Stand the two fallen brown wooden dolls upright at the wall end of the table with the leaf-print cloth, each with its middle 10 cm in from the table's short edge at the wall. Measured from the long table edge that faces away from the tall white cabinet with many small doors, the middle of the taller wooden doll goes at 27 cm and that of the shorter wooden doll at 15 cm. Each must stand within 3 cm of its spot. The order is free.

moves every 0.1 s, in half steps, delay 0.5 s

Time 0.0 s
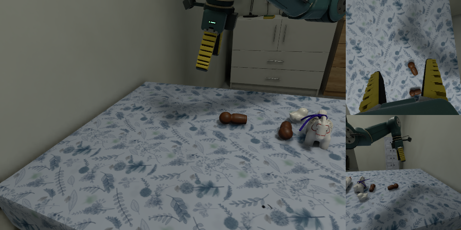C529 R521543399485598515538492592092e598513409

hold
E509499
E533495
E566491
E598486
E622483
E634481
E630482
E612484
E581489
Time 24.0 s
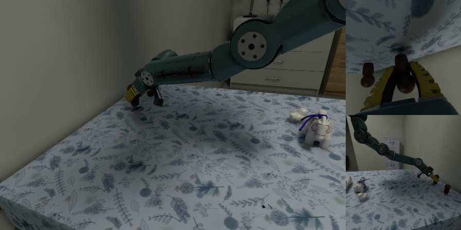C529 R457583442440563550437502422030e541525361

R500516500
R500512502500500500534
R500506502
R502504500
hold
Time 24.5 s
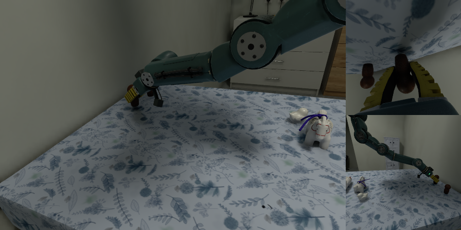C529 R457584442440563550438502422030e541525362

hold
hold
hold
hold
hold
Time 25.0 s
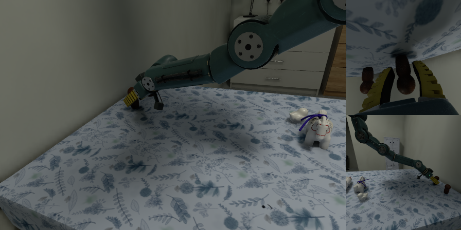C529 R457587442440562550437502422055e540525362

R502498498
R511488492
R523476481
R537464470497500496500
R545454462494500493500
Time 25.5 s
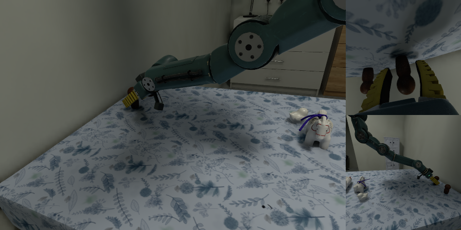C529 R457587442440563550438502422060e540525362

R549442461489500486500
R551438459483500479500
R544438464483500479500
R539444469486500482500
R528456478489500488500
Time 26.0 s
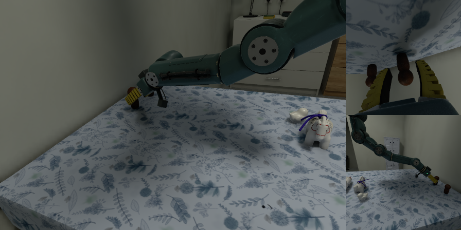C529 R462582438440564549437502422060e547526357

R517470484494500493500
R509486492497500496500
hold
hold
R498498500
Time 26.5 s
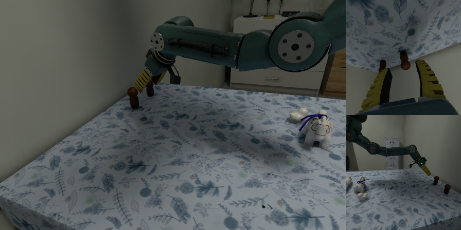C529 R475566428451577541438502422060e556523351

hold
hold
hold
hold
hold
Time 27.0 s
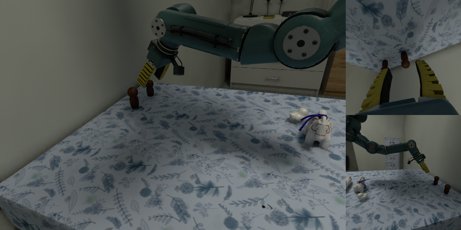C529 R477562425453580539438501422060e557522350

hold
hold
hold
hold
hold
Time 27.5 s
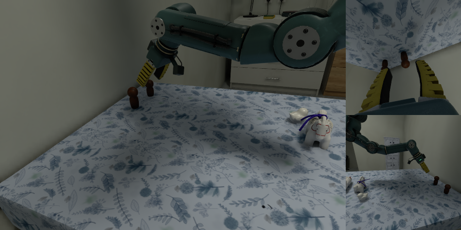C529 R477562425454580538438501422060e557522350

hold
hold
hold
hold
hold
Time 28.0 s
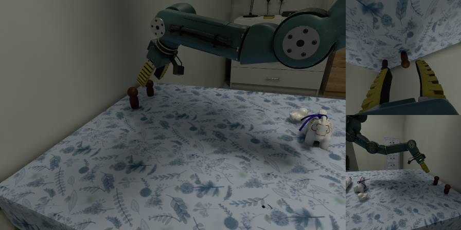C529 R477562425454580538438501422060e557522350

done
